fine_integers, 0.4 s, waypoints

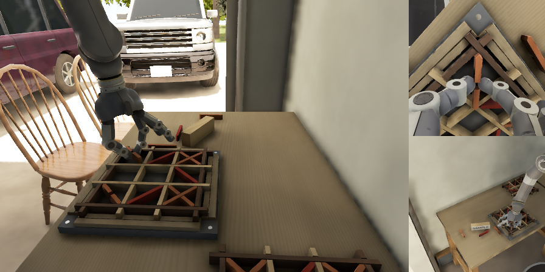R 441 -141 62, 10 -2 -100, 99 9 9, 4, tips 0 -15 176, 30 108 169, 0 12 179, -30 108 169. Base. Camera 264 -755 396, 51 74 -44, 82 -58 -3
44092,-14147,6201,20554,22580,737,358,0,-1472,17632,3034,10789,16937,0,1216,17874,-3034,10751,16927,0,0,0

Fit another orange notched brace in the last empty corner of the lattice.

44180,-14303,5239,20719,22715,1202,0,0,-977,17446,3034,10989,16837,0,564,17615,-3034,10897,16879,3,0,-5
